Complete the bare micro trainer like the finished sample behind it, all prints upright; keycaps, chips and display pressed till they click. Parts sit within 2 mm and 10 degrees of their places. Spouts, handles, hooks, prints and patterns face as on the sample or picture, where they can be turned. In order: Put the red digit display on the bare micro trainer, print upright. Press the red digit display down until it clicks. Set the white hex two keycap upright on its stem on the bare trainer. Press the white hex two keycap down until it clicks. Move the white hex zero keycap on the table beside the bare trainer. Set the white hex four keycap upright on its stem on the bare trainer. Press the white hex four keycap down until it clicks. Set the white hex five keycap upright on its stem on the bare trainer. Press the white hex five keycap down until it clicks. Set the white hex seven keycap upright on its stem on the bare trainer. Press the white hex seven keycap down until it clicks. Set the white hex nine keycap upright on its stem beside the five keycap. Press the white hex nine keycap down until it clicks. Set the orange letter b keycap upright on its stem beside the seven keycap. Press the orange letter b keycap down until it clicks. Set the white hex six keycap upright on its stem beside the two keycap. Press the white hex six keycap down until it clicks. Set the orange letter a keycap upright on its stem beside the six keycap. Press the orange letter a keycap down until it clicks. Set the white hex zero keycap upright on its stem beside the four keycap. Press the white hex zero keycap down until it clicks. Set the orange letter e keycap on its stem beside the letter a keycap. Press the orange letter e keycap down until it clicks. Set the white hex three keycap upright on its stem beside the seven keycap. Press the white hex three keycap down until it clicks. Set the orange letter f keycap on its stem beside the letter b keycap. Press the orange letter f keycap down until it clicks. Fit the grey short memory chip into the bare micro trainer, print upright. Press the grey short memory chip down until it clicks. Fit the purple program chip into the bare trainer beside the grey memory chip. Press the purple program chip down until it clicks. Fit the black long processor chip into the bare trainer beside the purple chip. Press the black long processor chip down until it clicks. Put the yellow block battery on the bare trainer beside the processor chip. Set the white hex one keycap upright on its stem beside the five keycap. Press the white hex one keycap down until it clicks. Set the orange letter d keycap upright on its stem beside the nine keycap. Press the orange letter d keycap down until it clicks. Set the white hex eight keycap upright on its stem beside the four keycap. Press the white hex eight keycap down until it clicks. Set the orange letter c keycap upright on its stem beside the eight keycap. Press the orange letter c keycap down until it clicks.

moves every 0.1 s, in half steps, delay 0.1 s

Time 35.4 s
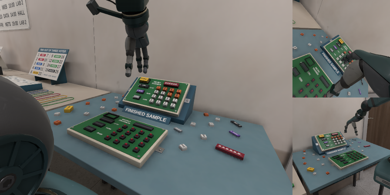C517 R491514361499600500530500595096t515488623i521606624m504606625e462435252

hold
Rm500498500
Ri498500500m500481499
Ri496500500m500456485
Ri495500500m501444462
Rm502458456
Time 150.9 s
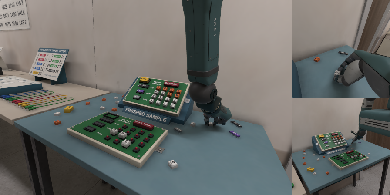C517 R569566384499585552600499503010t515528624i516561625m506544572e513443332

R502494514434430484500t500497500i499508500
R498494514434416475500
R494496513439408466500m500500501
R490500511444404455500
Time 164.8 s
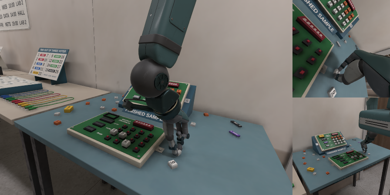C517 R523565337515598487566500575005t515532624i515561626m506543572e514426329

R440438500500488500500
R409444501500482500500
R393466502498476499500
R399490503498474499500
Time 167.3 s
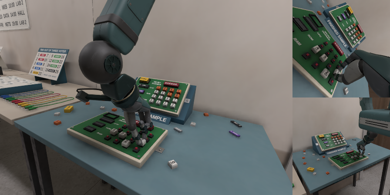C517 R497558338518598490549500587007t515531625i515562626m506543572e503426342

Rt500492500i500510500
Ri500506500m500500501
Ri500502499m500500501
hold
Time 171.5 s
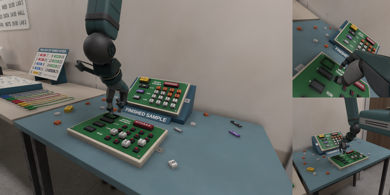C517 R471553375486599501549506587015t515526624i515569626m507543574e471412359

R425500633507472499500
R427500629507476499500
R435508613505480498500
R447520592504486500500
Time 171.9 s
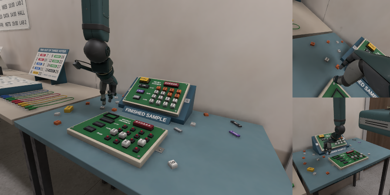C517 R456553402487599502531502595015t515526624i515569626m507543574e456413363

R468530558504492500500
R484534528502496501500
R495524506
hold
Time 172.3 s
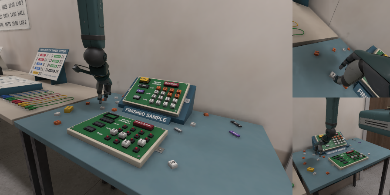C517 R449558416487599503524501597015t515526624i515569626m507543574e450420365

R500500500
hold
hold
R500506500
R500512500501498498500
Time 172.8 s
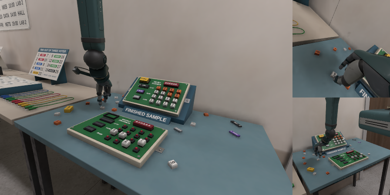C517 R448559416487599503524500597015t515526624i515569626m507543574e450422365

R500522500
R499530502
R497528501
R497518501
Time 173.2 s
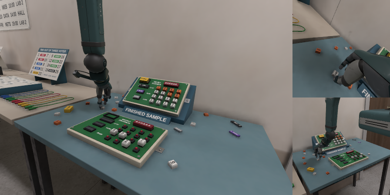C517 R448563416488599503523500597015t515526624i515569626m507543574e450426366

R500508500
hold
hold
hold
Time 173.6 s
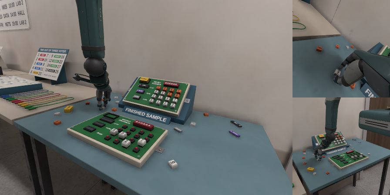C517 R448566416488599503523500597015t515526624i515569626m507543574e450428367

hold
Rt499505500i500494500
R503502499
R503502499500502500500t500505500i501494500
R500500500500500500500t501504500i501493500
R497500501498492495500t501504500i501494500
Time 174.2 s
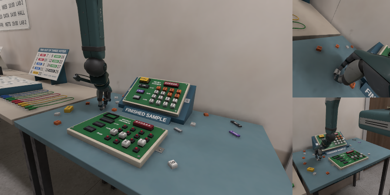C517 R448566416488599503523500597009t515530624i515564626m507543574e450428367

R497500501497484488500t500501499i500498499
R497500501497470479500t500501499m500500499
R496502500498462472500
R495502502499464475500m500500498
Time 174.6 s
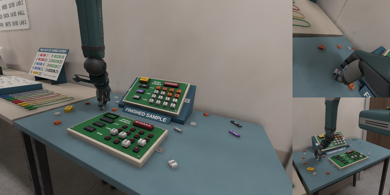C517 R448566416495600501513500599007t515531624i516561626m507544574e450428367

R496500500500476482500
R498500499500488491500
hold
hold
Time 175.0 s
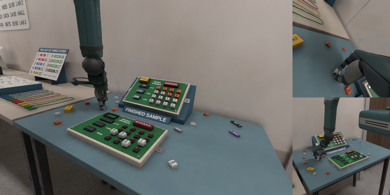C517 R448566416508600501494500600007t515531624i516561625m507544573e448428367

R500500500500500500500
R500498500
R500496500
R501492498
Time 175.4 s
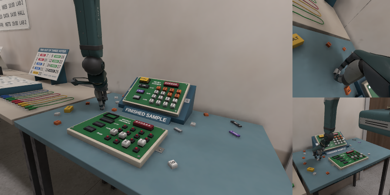C517 R448566416509600501493500600007t515531624i516561625m507544573e448428367

R503474493
R510454483500502500500
R525440461500506500500
R539440437499512502500
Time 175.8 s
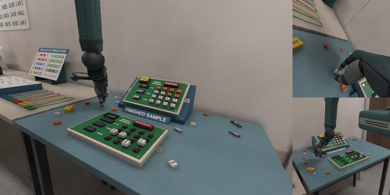C517 R449560414509600501494500600007t515531624i516561625m507544573e449423366

R554460411499516502500
R566484394499520502500t499501500
R572498386499524502500
R573500384499526502500
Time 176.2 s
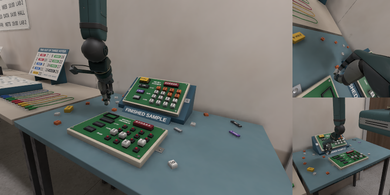C517 R460553395508600500506500600007t515531624i516561625m507544573e456412362

R573500384499528502500t500502500
R573500384499532502500
R573502384499534502500
R571502388500534500500
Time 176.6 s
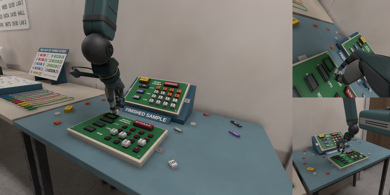C517 R474553372506600498527500596007t514531625i516561625m507544572e470412359

R564502400500532500500
R554504419500528500500
R536514448500518500500
R518522476500510500500
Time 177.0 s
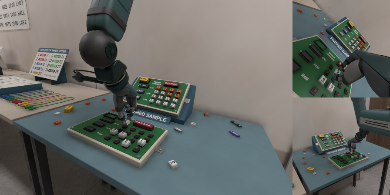C517 R485553354505600498547500588007t514531625i516561625m507544572e487416353

R507518490
R504508497
Rt501501499
hold
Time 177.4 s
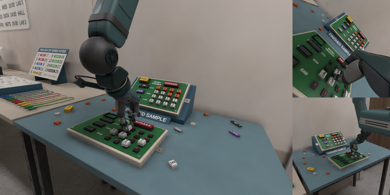C517 R487556352505600498549500587007t514531625i516561625m507544573e490420351

hold
hold
hold
R500504500
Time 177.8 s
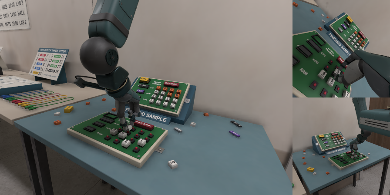C517 R487556352505600497549500587007t515531624i516561625m507544573e490420351

R499508502501502503500
R500512500
R500512500
R501508498t500501500
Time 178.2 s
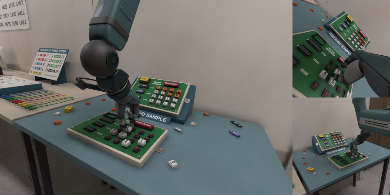C517 R487558352504600498550500586006t515532624i515561625m507544573e491422352

R499506497500500500500
hold
hold
R502504501
